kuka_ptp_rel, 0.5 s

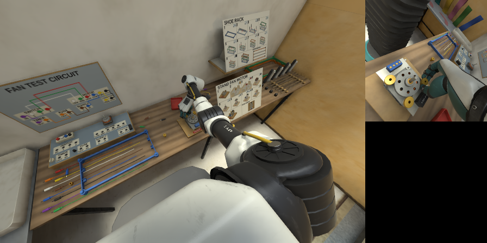R joints 45 17 44 45 -108 -116, 490 -309 891, 0 0 -100, -33 95 0, 14, tips 15 33 124, 24 63 125, 6 62 125, -10 42 57, -22 41 51. Torso joints 459. Base. Head -29 55. Camera 54 -37 1553, 50 -28 -82, -49 -87 0

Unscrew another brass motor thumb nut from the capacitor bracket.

PTP_REL {A1 -9.35, A2 3.52, A3 15.60, A4 8.95, A5 5.92, A6 19.82}
GRIP(21.4)
SET_thumb({thumb_x 1.3, thumb_y -7.8, thumb_z 1.1})
SET_index({index_x 0.9, index_y 6.7, index_z 1.2})
SET_middle({middle_x -0.3, middle_y 5.8, middle_z 1.4})
SET_ring({ring_x 0.4, ring_y -1.5, ring_z 0.2})
SET_little({little_x -0.9, little_y 0.5, little_z -0.8})
